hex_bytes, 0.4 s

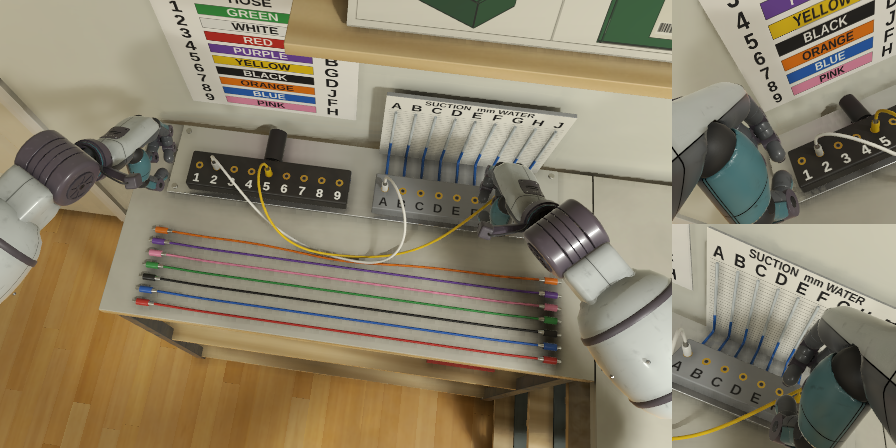R 252 942 375, -21 98 4, 15 -1 99, 3, tips 24 41 133, 27 75 135, 9 54 92. L -315 943 457, 21 98 -4, -14 -1 -99, 3, tips 24 -42 133, 27 -75 136, 8 -54 93. Base. Camera 1094, -1 94 35, 100 1 0

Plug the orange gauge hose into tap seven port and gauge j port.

3E56457F17F54F7813F818008008008008008008008008007429C889F80350E7FCF98800800800800800800800800800800800800
